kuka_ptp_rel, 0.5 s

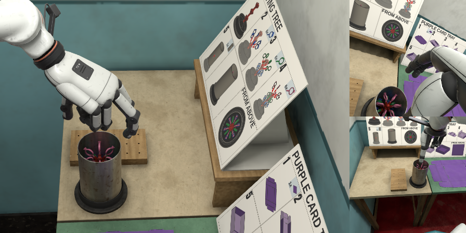R joints 1 -12 113 -47 63 45, 553 -83 257, 6 5 -100, 65 -76 0, 121, tips 21 -5 177, 34 137 178, 9 137 178, -14 57 94, -30 55 85. Torso joints 455. Base. Camera 134 -906 1157, 44 57 -69, 83 -56 6

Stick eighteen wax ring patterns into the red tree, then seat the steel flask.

END
